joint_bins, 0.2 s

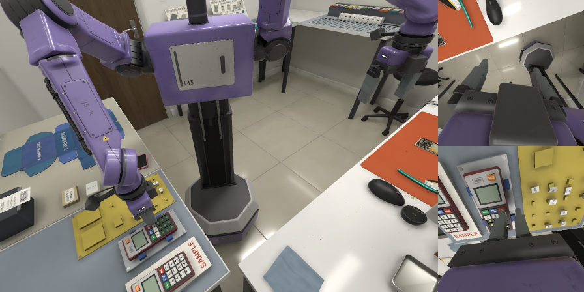R joints 133 13 15 104 135 42 80, 497 -208 46, 0 0 -100, -87 -49 0, 20. L joints 157 -14 -53 117 51 -74 -43, 353 471 255, 0 0 -100, 0 -100 0, 94. Torso joints 777. Base. Camera 807 -7 559, -74 3 -67, 11 99 -7

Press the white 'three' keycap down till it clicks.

143 130 117 157 130 110 137 54 126 128 129 126 129 128 130 255 129 128 128 128
